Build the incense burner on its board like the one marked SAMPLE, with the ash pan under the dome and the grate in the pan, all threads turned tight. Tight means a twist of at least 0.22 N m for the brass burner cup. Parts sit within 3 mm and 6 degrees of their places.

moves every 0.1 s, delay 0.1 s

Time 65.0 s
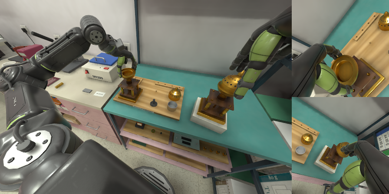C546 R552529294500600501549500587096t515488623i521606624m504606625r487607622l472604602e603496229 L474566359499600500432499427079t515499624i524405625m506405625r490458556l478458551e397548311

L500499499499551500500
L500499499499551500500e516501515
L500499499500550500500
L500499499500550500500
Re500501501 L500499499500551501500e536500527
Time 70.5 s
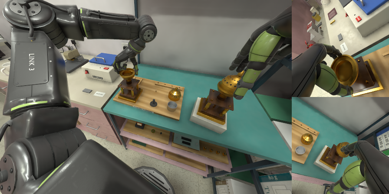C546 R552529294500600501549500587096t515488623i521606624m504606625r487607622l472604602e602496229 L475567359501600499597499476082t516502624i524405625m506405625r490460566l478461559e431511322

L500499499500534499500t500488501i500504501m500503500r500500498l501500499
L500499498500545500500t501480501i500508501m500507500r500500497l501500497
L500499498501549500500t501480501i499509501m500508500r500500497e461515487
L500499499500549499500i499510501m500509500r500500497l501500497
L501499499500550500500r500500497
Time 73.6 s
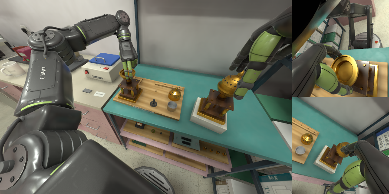C546 R552529293500600501549500587096t515488623i521606624m504606625r487607622l472604602e602496229 L474567359500600499469501595080t514501625i523406626m506406626r490458556l478458551e425527327

L500499499500478499500t501504500i500495500m500495500
L500499499500470499500i500497500
L500499498500461500500i500498500m500497500r500500503l501502503
L500498498500455500500t500501500r500501504l501503505e464507479
L500498498500452500500r500502507l501502506
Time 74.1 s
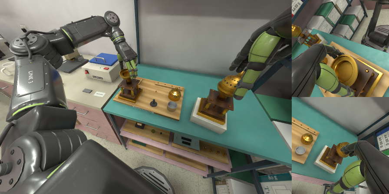C546 R552530293500600501549500587096t515488623i521606624m504606625r487607622l472604602e602497229 L474567359500600500427500568091t515506624i524400626m506400626r490458557l478458551e413530322

L500499498500452500500m501500500
L501499498501452500500r500500503l500500504
L501498499501451500500r500500502l500500502
L501498499500451499500r500500502l500500502e481511482
L501499498500452499500
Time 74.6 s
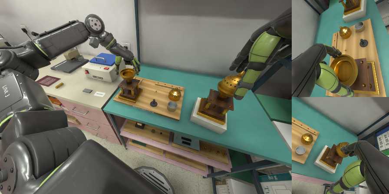C546 R552530294500600501549500587096t515488623i521606624m504606625r487607622l472604602e603497229 L474567359499600499402499482092t515507624i524399626m507400626r490460564l478461559e397537310

L501499498500452500500r500500501
L501499498500451500500
L501498499500451500500
L500498499500451500500
L500499499500451501500
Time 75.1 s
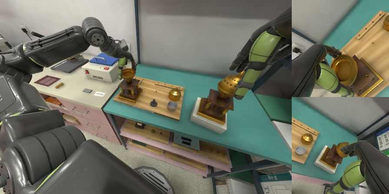C546 R552529294500600501549500587096t515488623i521606624m504606625r487607622l472604602e603497229 L475567359501600498455499411092t515507624i524399626m507400626r490460565l478461560e395536308

L501499500500451501500
L501499499500451501500e536466518
L500499499500451501500
L500498499500451501500e543468514
L501499499499450501500
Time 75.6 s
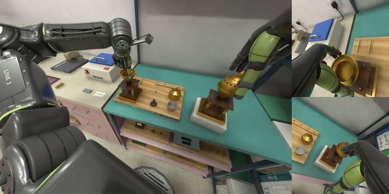C546 R552529294500600501549500587096t515488623i521606624m504606625r487607622l472604602e603497229 L474567359501600499545499410092t515507624i524399626m507400626r490460565l478461560e411520316

L501498499500450500500e541483512
L501499498500453500500
L501499498500461500500e528494507
L500499499500471500500
L499498499500484501500e511495501
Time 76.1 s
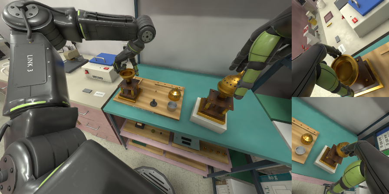C546 R552529294500600501549500587096t515488623i521606624m504606625r487607622l472604602e602496229 L475567359502600499597498478092t515507624i524399626m507400626r490460565l478461560e430512322

hold
hold
hold
L501499499
hold
L501499499500501499500t500495500i500504500m500504500
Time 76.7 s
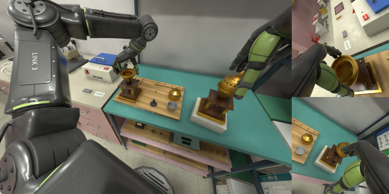C546 R552529294500600501549500587096t515488623i521606624m504606625r487607622l472604602e602496229 L475567359501600499600499492092t515507624i524399626m507400626r490460565l478461560e433510323

L500499498500504499500
L500499498500508500500t500495500i500504500m500504500
L500499498500510500500t500496500i500503500m500504500
L500498499500513500500t499495500i500501500m500504500
L500498499500518500500t499497501m500501500
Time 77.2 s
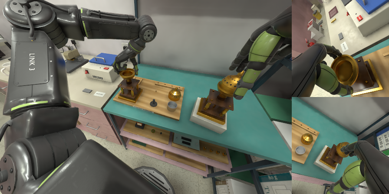C546 R552529294500600501549500587096t515488623i521606624m504606625r487607622l472604602e602497229 L475568359502600499598498479082t516501624i523404626m506404626r490460565l478461560e431511322

L500499499500528500500t500490501i500504501m500504500r500500498l501500498
L500499498500540500500t501483501i500508501m500507500r500500497e472505490
L500499498501547500500t501482500m500508499l501500497
L500499499501550500500i499509501m500509500r500500497
L500499499500550500500t500483500r500500497l501500498
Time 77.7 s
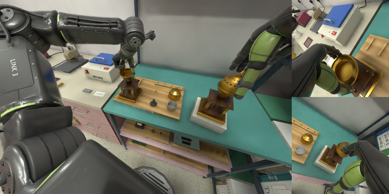C546 R552529294499600501549500587096t515488623i521606624m504606625r487607622l472604602e602497229 L475567359501600499562498421079t516499625i524404626m506405625r490460563l479461557e419514318

L501499499500550500500l501500498
L501499499500550500500r500499497l500500498
L500499499500550500500
L501499498500549500500r500499497l500500498
L501499499500548500500
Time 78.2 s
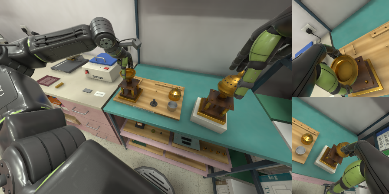C546 R552529294500600501549500587096t515488623i521606624m504606625r487607622l472604602e603497229 L475567359500600498471499404079t515499625i523405626m506405626r490459559l479461554e398532310

L500499499500548500500
L500499499500548500500t502483501r500499499l500499499
L501499499500548500500
L501499499500549500500e510489509
L500499498500550500500i500508501r500499499l500499499
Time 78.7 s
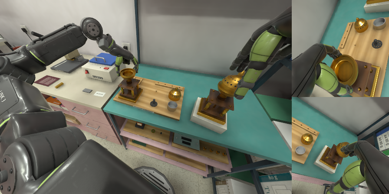C546 R552529294500600501549500587096t515488623i521606624m504606625r487607622l472604602e603497229 L475567359500600499406500465079t515499625i523405626m506405626r490458557l478460552e395539308

L500498498500551500500
L501499498500551500500
L501499498500550500500
L500498498500550500500e538487524
L500498498500550500500
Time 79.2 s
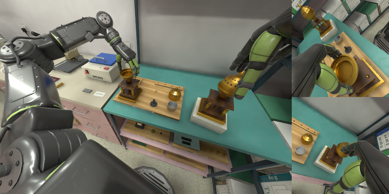C546 R552529294500600501549500587096t515488623i521606624m504606625r487607622l472604602e603497229 L474567359500600499417501556079t515499625i523405626m506405626r490457556l478459551e408532319

L501499498500547500500e539489518
L501498498500538500500
L500498498500526500500
L500498498500512500500
L500498498
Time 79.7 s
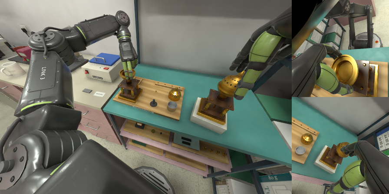C546 R552529293500600501549500587096t515488623i521606624m504606625r487607622l472604602e602496229 L475567359501600499472501596079t516499625i524405626m506405626r490457556l478459551e425528327

hold
hold
L500498498500497500500t500489501i499505501m501505500
L500498498500494500500t500498500i500501500m500501500
L500498498500490500500t501502500i500498500m500498500e494498497
L500499498500485500500t501503500i500496500m500496500
